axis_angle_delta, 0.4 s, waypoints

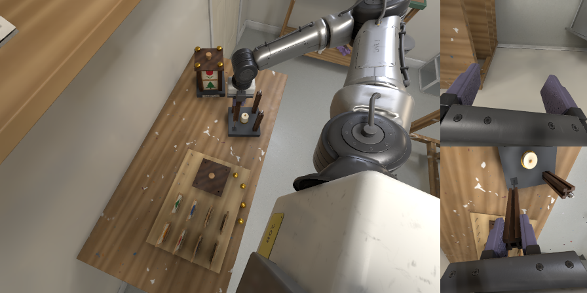R 319 -462 281, 0 0 -100, -89 -45 0, 21. L 279 518 287, 0 0 -100, 0 100 0, 94. Base. Head -62 68. Camera 186 -50 861, 17 -33 -93, -89 -46 0

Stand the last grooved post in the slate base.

right position: 0.0 0.0 -8.0; rotation: -0.56 -0.79 0.23 0.1; gripper: 0.0
left position: -0.1 -0.1 0.0
base: 0.0 0.0 0.0
